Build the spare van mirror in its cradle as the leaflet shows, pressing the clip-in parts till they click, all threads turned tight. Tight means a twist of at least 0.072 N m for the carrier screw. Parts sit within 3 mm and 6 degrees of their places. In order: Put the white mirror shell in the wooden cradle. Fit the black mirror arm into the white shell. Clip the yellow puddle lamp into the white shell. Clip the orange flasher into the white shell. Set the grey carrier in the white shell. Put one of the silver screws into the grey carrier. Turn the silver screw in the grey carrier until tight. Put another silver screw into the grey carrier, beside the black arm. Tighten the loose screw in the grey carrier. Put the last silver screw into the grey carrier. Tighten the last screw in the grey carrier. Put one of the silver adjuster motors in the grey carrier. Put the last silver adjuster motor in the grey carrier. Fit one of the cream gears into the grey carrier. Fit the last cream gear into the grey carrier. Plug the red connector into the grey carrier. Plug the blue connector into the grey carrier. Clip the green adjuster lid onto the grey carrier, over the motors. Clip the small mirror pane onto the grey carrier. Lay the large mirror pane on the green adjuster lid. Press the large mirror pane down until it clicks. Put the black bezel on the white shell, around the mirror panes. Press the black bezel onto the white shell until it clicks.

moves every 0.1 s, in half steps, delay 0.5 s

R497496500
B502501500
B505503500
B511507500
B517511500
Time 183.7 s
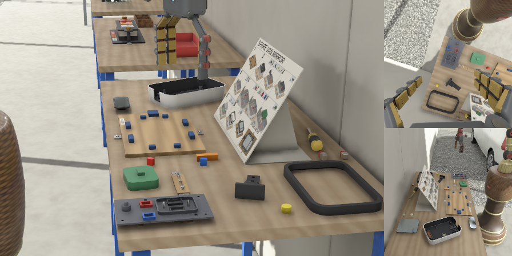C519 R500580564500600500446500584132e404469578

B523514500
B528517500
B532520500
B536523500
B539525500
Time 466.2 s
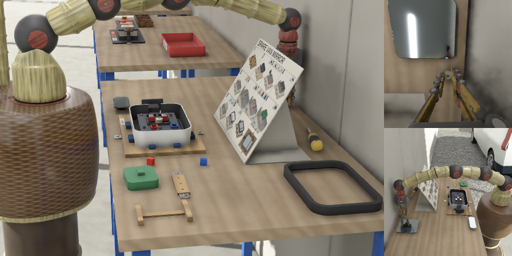C519 R583653774500600500598500522018e485558742

R387478493499466502500
R380496492499464502500
R379498494500464503500
R379498491500464503500
R379496491500464503500
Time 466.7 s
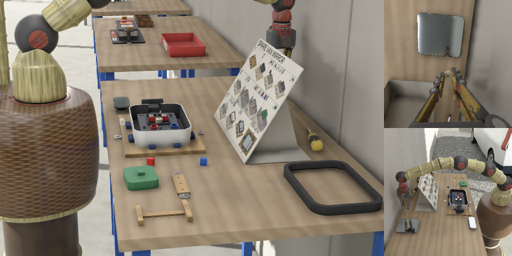C519 R572637773501600500594499533017e473534739

R379498491499464502500
R379498491499464502500
R379498488499464502500
R381496485500464503500
R387498469500462503500
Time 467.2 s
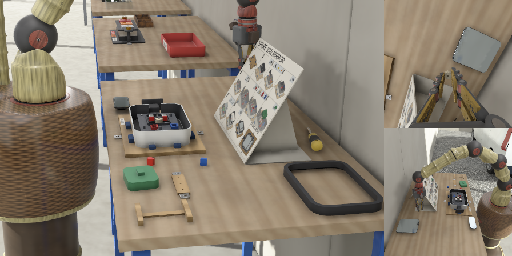C519 R542636771501600500579499561017e454513736

R395498450500460503500
R409498427499460502500
R426496408499462502500
R440498395499462502500
R448498392499462502500
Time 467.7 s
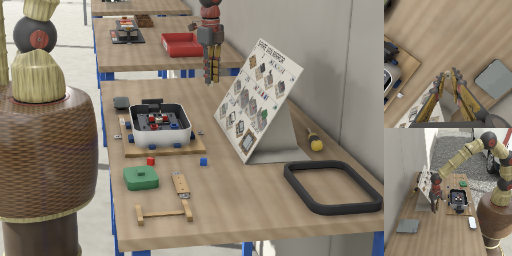C519 R512636768501600500556499583017e434501732

R448498392497464503500
R449496390499464502500
R449496390497464500500
R449498393497464500500
R458502408497470500500
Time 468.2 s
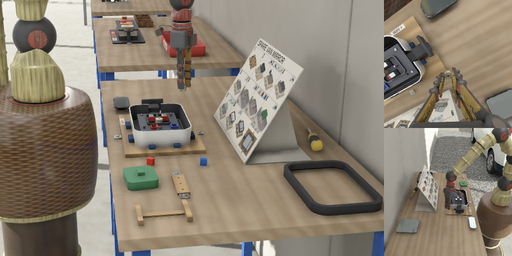C519 R491636747501600501524499597017e419493720

R468508427497476500500
R479514453497486500500
R490520475497494500500
R497518492497498500500
R500512497
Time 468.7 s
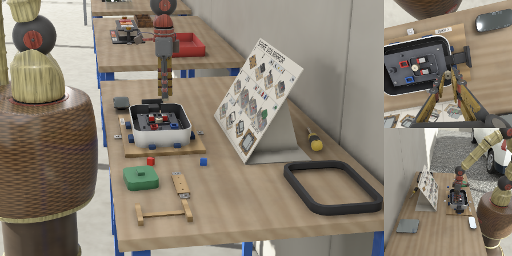C519 R478636720501600501492499600017e408490710

R498504499500500500500
hold
hold
hold
R500498500
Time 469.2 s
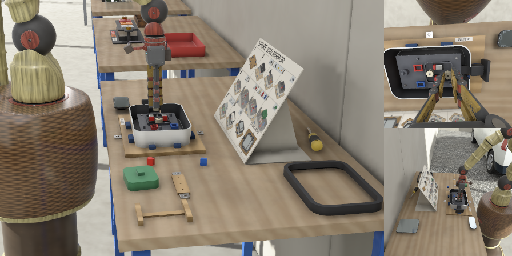C519 R474641712500600500483500599017e409491709

hold
hold
R501498498
R503498500
hold
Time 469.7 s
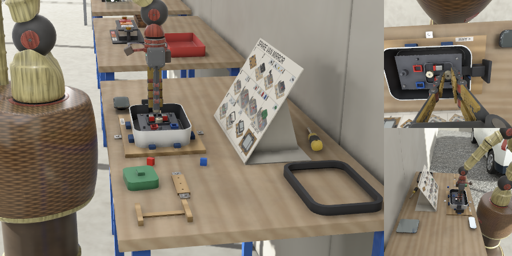C519 R474642712500600500483500599017e409491709

hold
hold
hold
hold
R498498499
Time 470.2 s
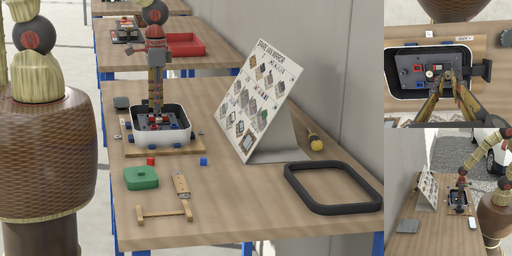C519 R475642712500600500483500599017e410491709

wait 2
R497502497
R497508495
R497512495
R498514496
R498514499
R498514499
R498510499
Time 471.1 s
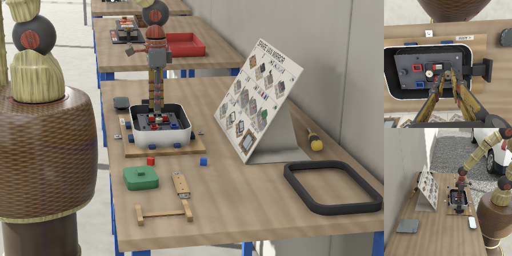C519 R475643712500600500483500599017e411491709

R498506499
R498504499
hold
hold
R498502499
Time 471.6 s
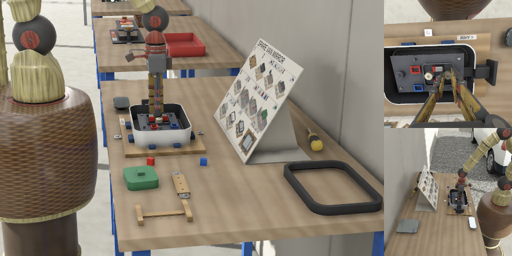C519 R475647712500600500483500599017e414493709

R498500499500500500510
R498500499500500500508
hold
hold
hold
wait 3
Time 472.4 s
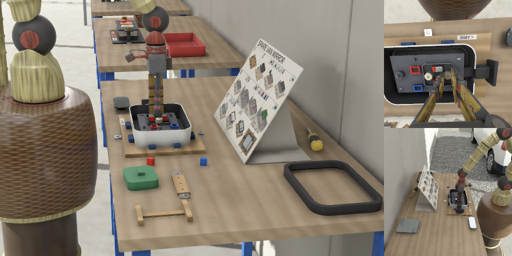C519 R475647712500600500483500599017e414493709

R497496500
R497496500
R496494499
hold
hold
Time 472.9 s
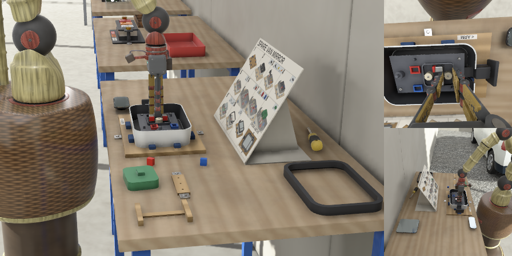C519 R475647711500600500483500599026e414493709

hold
hold
R498484499
R498468496500500500504
R497446479500506500500
R498436456500512500500
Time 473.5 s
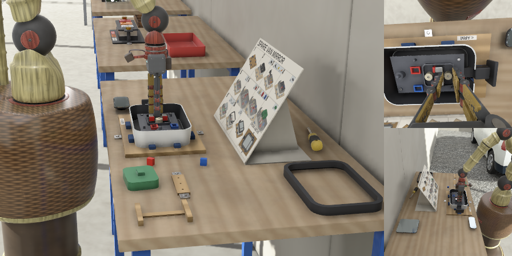C519 R475647711500600500483500599026e414493709

R500452423500520500500
R499482397500526500500
R500504384499530502500
R502510381499530502500
R501512379499530502500
R498512380497532500500
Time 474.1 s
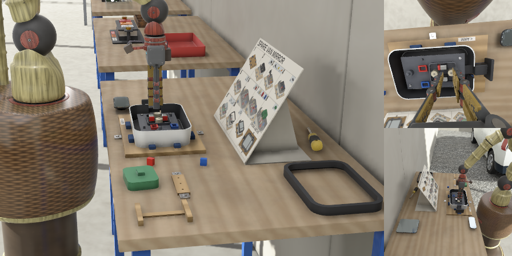C519 R475636706500600500488500599030e405489707

R497510381497532500500
R497512384497530500500
R498520385497530500500
R499528391497528500500
R497532411497524500500
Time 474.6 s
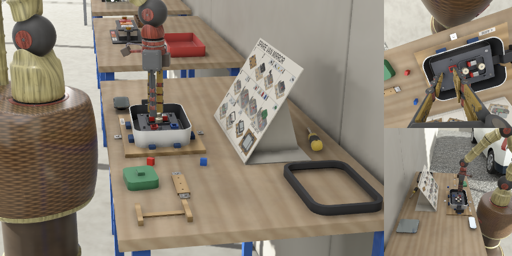C519 R475637676500600502514498599030e410491698

R498532435497516500500
R497528463496510499500
R497524482
R497518495497502500500
R497512497
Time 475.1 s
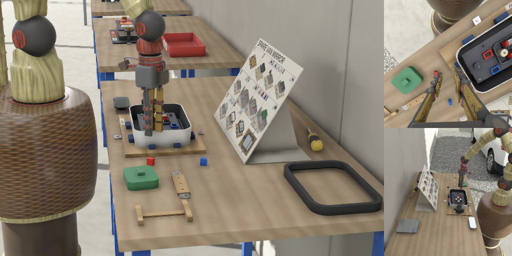C519 R475643648500600502539498592030e418496684

hold
hold
hold
hold
R497504500
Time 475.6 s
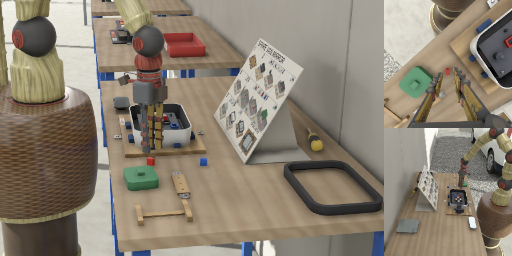C519 R475649641500600500545500589030e422499680

R497512500
R497524500
R497530500
R497528500
R499518502498498499500
hold
